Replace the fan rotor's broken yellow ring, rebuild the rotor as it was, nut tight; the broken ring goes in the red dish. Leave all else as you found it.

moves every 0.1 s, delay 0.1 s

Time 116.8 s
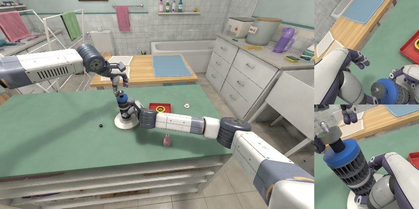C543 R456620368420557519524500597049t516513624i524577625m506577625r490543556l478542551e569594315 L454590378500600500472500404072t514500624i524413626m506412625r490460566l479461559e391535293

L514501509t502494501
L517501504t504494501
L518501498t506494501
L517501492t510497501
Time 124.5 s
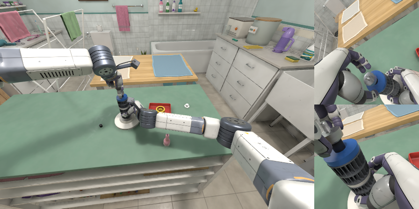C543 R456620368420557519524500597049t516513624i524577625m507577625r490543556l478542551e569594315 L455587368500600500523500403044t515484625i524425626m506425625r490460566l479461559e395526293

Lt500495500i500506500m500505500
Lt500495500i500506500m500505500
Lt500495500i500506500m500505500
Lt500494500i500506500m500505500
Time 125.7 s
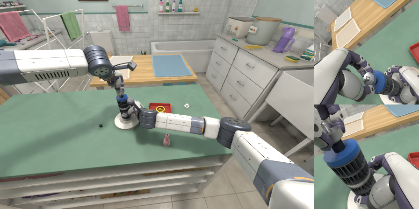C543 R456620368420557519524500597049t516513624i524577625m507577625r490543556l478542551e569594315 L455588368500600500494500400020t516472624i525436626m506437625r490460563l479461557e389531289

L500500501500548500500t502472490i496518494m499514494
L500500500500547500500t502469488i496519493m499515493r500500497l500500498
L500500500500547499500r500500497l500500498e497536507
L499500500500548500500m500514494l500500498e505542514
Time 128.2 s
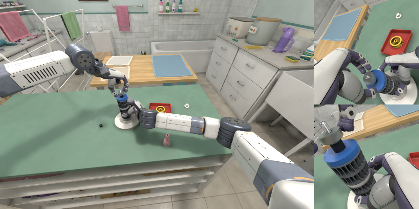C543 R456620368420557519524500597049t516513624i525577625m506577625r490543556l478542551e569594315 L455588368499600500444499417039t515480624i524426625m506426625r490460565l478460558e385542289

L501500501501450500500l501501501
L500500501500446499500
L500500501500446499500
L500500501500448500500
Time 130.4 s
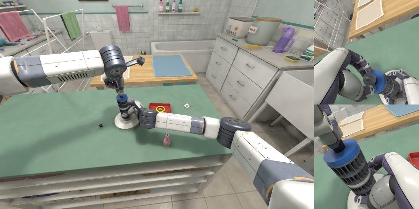C543 R456620368420557519524500597049t516513624i524577625m506577625r490543556l478542551e569594315 L455588368500600500551500414021t515472624i524435625m506437625r490460563l479461557e399536299

L499500501500519500500r500500497e487500491
L500501501499537500500
L500500500499551500500t502476492i498512496r500500497l500500498
L500501500500557499500t501472490i498515495m499512495l500500498e468516478
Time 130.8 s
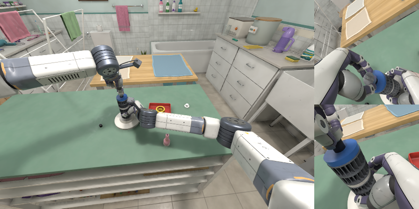C543 R456620368420557520524500597049t516513624i524577625m506577625r490543556l478542551e569594315 L455588368499600500523500403021t517472624i524435626m506437625r491460560l479460554e394536296

L500501500500556499500t500469488i498517494m499513494r500499498l500500498
L500500500501552499500t499470488l500499498
L500500501501536500500r499499499
Lt498471488r499499499
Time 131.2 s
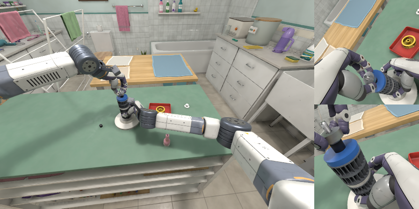C543 R456620368420557520524500597049t516513624i524577625m506577625r490543556l478542551e569594315 L455588368500600500455500411019t519470624i525436626m504438625r491459557l479460552e385542289

hold
L500500500500501500500
Lt496471489m501512495r500498499l500499500
hold
Lt497482494i498510497m501508497r500499500
Lt499497499i500502499m500502499r500501500l500501500
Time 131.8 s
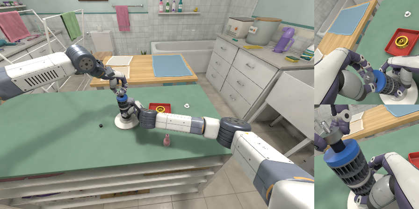C543 R456620368420557520524500597049t516513624i524577625m506577625r490543556l478542551e569594315 L455588368500600500448500415019t519470624i525435626m505438625r490457556l478458551e384544288

Rt498523496 Lt500502500i500498500m499499500
Lt500504500i500497500m499496500r500501500
Lt499507500i499493500m500492500r500501502l501500501
Lt497507500i499493500m501491500l500500502
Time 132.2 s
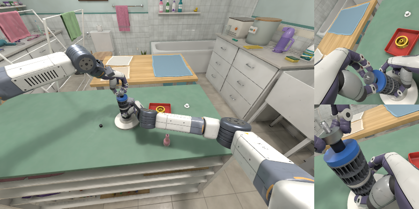C543 R456620368420557520524500597049t516513624i524577625m506577625r490543556l478542551e569594315 L455588368500600500448500415027t519475624i525431626m504433625r490459557l478459551e384544288

Lt497504500i499496500m502494500r500501506l501501505
Lt497501500r500501504l500501504
L500499501t498500500
L500497501m501500500r500500502l500500502
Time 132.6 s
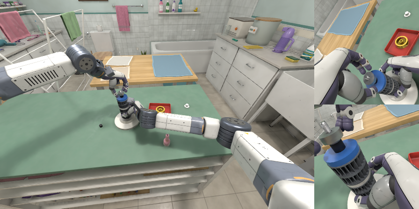C543 R456620368420557520524500597049t516513624i524576625m506577625r490543556l478542551e569594315 L455588368500600500447500415036t516479624i524427626m506427625r490460562l478460556e384544288

L500493500t499500500r500500502
L500488500r500500502l500500502
L499482500i500501500r500500502e501488498
L497480500500499500500r500500502l500500502e501488498
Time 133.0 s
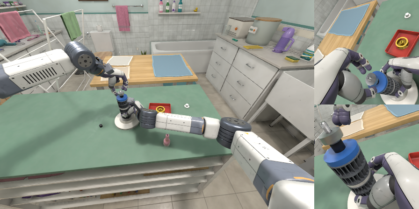C543 R456620368420557520524500597049t516513624i524576625m506577625r490543556l478542551e569594315 L455584368500600500447500415036t515479624i524427626m506427625r490460564l478460558e384542288

L491481498500497500500r500500502
L480486494499493500500l501500501
L470492490500490500500l501501501
L461501486500486500500
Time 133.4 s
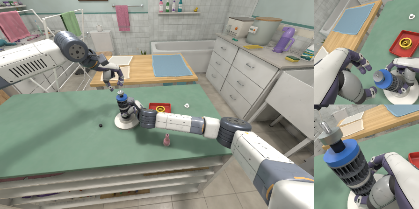C543 R456620368420557519524500597049t516513624i524576625m506577625r490543556l478542551e569594315 L450578366500600500452500412036t515479624i524428626m506427625r490460566l479460559e383539286

L459512485500484500500
L463524487499483500500
L470536490499483500500e484510480
L476547492500483500500e488512485
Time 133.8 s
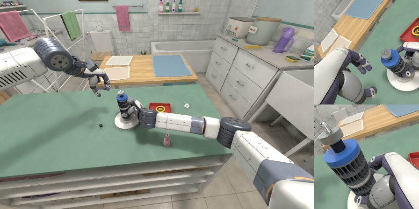C543 R456620368420557519524500597049t516513624i524577625m506577625r490543556l478542551e569594315 L436583361500600500472500404036t515479624i524428626m506427625r490460566l479461560e375541277

L479553493500483500500
L480558492500482500500
L480559493500482500500
L481559493500482500500
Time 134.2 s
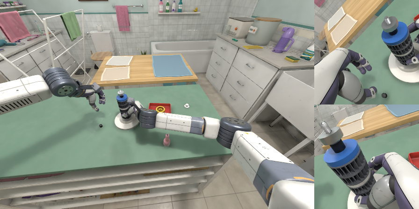C543 R456620368420557519524500597049t516513624i524576625m506577625r490543556l478542551e569594315 L428604358500600500495500400036t515479624i524428626m506427625r490460566l479461560e371548272

L483555494500484500500e498518498
L486548495500487501500
L489537497500490501500
L494525498
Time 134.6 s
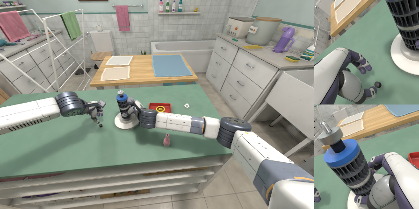C543 R456620368420557519524500597049t516513624i524576625m506577625r490543556l478542551e569594315 L421623355500600500514500401036t515479624i524428626m506427625r490460566l479461560e370555271

L497514499500497500500
hold
hold
L500500501
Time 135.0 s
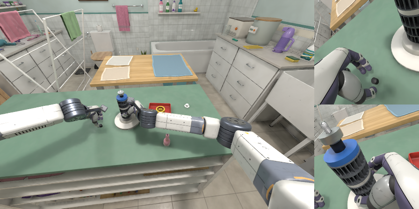C543 R456620368420557519524500597049t516513624i524576625m506577625r490543556l478542551e569594315 L420628355500600500519500402036t515479624i524428626m506427625r490460566l479461560e370558271

hold
Lt500497500i500504500m500503500
L500501500t500494499i499504499m500502499l500500499
L499503500t500498500i500503500m500502500
L498507501t500493499i499504499m500503499r500500499
L498510501t500500501i500500501m500501501r500499500
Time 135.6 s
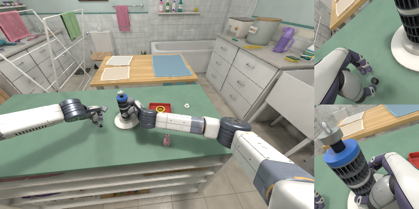C543 R456620368420557519524500597049t516513624i524576625m506577625r490543556l478542551e569594315 L420629355500600500518500402029t515475624i524432625m506430625r490460566l479461559e370558271

L498512501t500493498i500504499m500503499r500500499
L499513500t500502501i500498500m500500501r500500501l500500501
L499512500
L500509500
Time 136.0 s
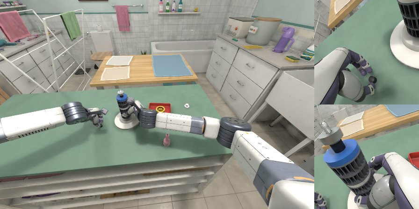C543 R456620368420557519524500597049t516513624i524576625m506577625r490543556l478542551e569594315 L419633355500600500519500402024t515472624i523433625m506432625r490460566l479461559e370560271

L500506501
L500505501
L499503501500499500500
hold
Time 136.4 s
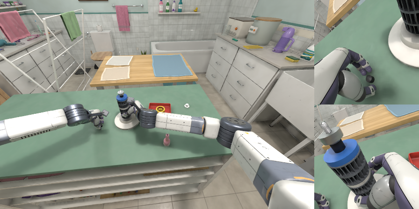C543 R456620368420557519524500597049t516513624i524576625m506577625r490543556l478542551e569594315 L420636355500600500518500402028t515475625i523432625m506431625r490460567l479461560e371561272

hold
L500500500
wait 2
Lt500495500i500502500m500504500
Lt500494500i500504500m500505500
Lt500494500m500505500
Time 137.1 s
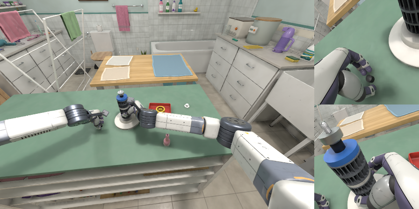C543 R456620368420557519524500597049t516513624i524576625m506577625r490543556l478542551e569594315 L419636355500600500519500402027t515474625i523432625m506432625r490460567l479461560e371561272

Lt500494500i500504500m500505500
Lt500495500i500504500m500505500
Lt500495500i500504501m500505500
Lt500494500i500504501m500505500
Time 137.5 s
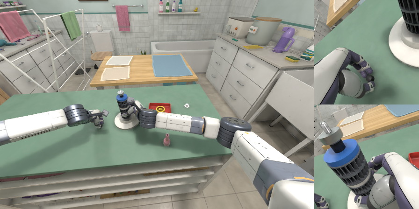C543 R456620368420557519524500597049t516513624i524576625m506577625r490543556l478542551e569594315 L419636355500600500519500402013t515466625i523437625m506439626r490460567l479461560e371561272

Lt500499500i500505500m500501500
Lt500496499i500503499m500502499r500500499
Lt500491497i500504498m500504498r500500498l500500498
Lt501490496r500500497l501500497
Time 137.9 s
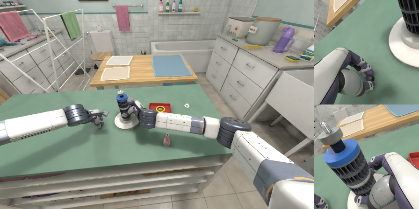C543 R456620368420557519524500597049t516513624i524576625m506577625r490543556l478542551e569594315 L419636355500600500519500402010t515466625i524440626m507441626r490460566l479461560e371561272

Lt501491497r500500497
Li499504499r500500497l501499497
L500498500r500500497
L500496500
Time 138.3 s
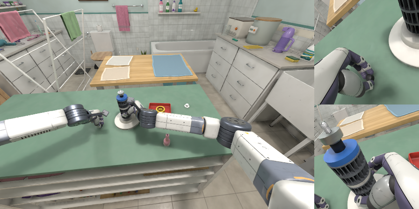C543 R456620368420557519524500597049t516513624i524576625m506577625r490543556l478542551e569594315 L419636355500600500519500402008t515464624i524439626m507441626r490460563l479461557e371561272

L501490501m499504498r500500497l500500498
L502485501500501500500l500500498e499492499
L505475502i499505498r500499497l500500498e499486500
L508466503500502500500t501491497l500499498
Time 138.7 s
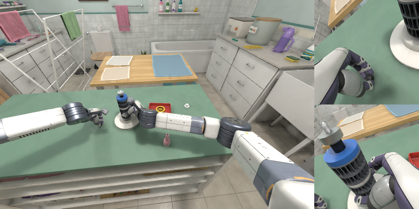C543 R456620368420557519524500597049t516513624i524576625m506577625r490543556l478542551e569594315 L420633355500600500519500402008t515464624i524439626m506441625r491460560l479460554e371560271

L512457505500503500500
L514451506500504500500t501492498i499504499r499499499
L516447506499504500500
L518444506499504500500e506477508
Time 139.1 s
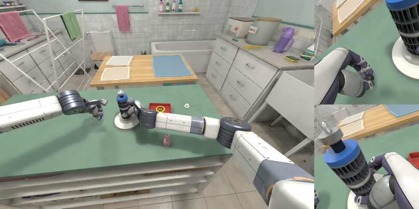C543 R456620368420557519524500597049t516513624i524576625m506577625r490543556l478542551e569594315 L424618357500600500516501401008t515464624i524440625m506442625r490459558l479459552e371554272

L518443507500505500500e508475509
L518445507500505500500e508475508
L519447507500504500500
L521449507500504500500
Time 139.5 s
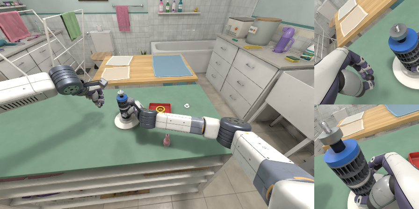C543 R456620368420557519524500597049t516513624i524577625m506577625r490543556l478542551e569594315 L430596359500600500510500400008t515464625i524439626m506442625r490459557l479459552e373545275

L525458509500504500500
Rt500523496 L529469510500505500500
L534483512499505500500
L537493513499504500500e524490524
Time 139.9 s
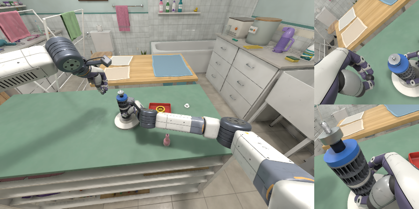C543 R456620368420557519524500597049t516513624i524576625m506577625r490543556l478542551e569594315 L440579362500600500504500400008t515464625i524439626m506442625r490459557l479459552e379538281

L535499513500503500500e523493522
L528503510501502500500e519495517
L517504507
L509504504
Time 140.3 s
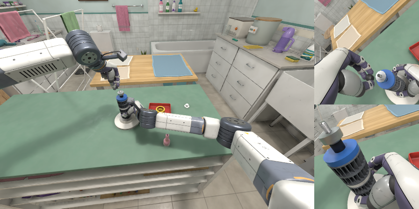C543 R456620368420557519524500597049t516513624i524576625m506577625r490543556l478542551e569594315 L453578367499600500499500400008t515464625i524439626m506442625r490459557l479459552e388535290

L504502502500500499500
hold
hold
hold
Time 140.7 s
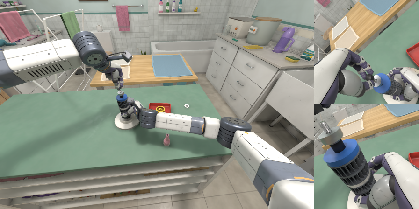C543 R456620368420557519524500597049t516513624i524576625m506577625r490543556l478542551e569594315 L455578367500600500499500400008t515464625i524439626m506442625r490459557l479459552e389535291

L499502500
L499504500
L499506500
L500507500
L500508500
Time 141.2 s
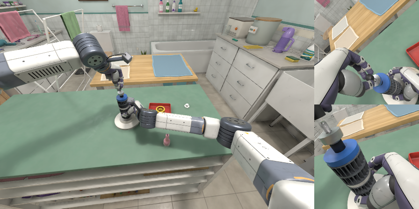C543 R456620368420557519524500597049t516513624i524576625m506577625r490543556l478542551e569594315 L455580367500600500499500400008t515464625i524439626m506442625r490459557l479459552e389536291

L500507500
L500506500
L500505500
hold
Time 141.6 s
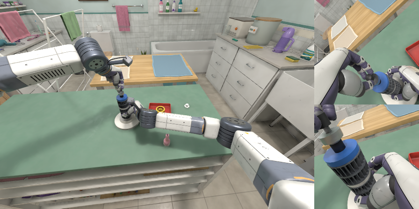C543 R456620368420557519524500597049t516513624i524576625m506577625r490543556l478542551e569594315 L455583367500600500499500400008t515464625i524439626m506442625r490459557l479459552e388537291

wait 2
Lt501496499i499503499m500501500
Lt500501500i500501500m500501500
Lt500502500i500498500m500498500
Lt500504500i500495500m500496500
Lt500511500i500489500m500489500r500500502l500500502
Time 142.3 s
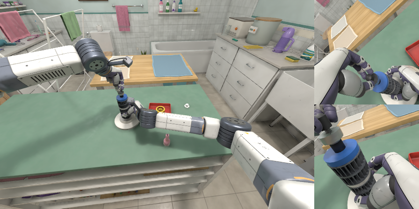C543 R456620368420557519524500597049t516513624i524576625m506577625r490543556l478542551e569594315 L455583367500600500499500400011t515466625i524438626m506440625r490459557l479459552e388538291

Lt500513500i500489500m500488500r500502503l501502503
Lt500509500i500494500m500492500r500501506l500501505
Li500499500l500501504
Lr500500504l500500503
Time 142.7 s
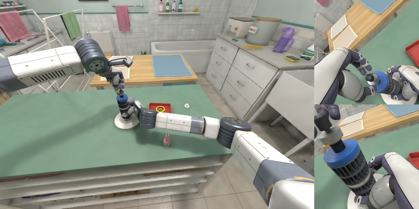C543 R456620368420557519524500597049t516513624i524576625m506577625r490543556l478542551e569594315 L455583367500600500499500400034t515477625i524428626m506429625r490460561l479461555e388538291

hold
Lr500500502l501500502
hold
L500499500
L500496500
L499491500501500500500
